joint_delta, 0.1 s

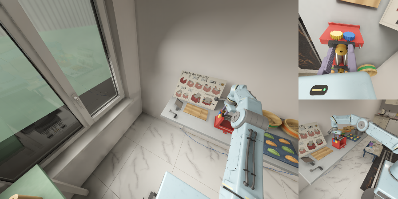R joints 4 69 6 35 -33 91 44, 776 -32 146, 0 1 -100, 95 32 0, 35. Torso joints 575. Base. Camera 12 226 749, 64 37 -67, 50 -87 0

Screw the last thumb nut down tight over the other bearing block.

R509484546538462474266500 B500500500
